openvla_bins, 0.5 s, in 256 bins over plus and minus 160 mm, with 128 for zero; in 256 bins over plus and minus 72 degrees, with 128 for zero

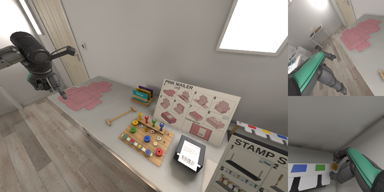R 773 223 433, 1 81 59, 88 -29 39, 36, tips 16 21 124, 24 72 125, 6 72 125, -10 40 66, -21 39 59. L -385 -15 442, 1 81 59, 84 32 -45, 96, tips 15 12 123, 24 -106 124, 6 -107 125, -10 -40 66, -21 -39 59. Base. Head 9 31. Camera 569, -1 -81 -58

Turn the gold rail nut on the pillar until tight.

129 128 127 128 107 112 94 128 128 128 128 128 128 128 128 128 128 128 128 128 128 128 128 128 128 128 128 128 255 128 128 128 128 128 128 128 128 128 128 128 128 128 128 128 128 128 128 128 128
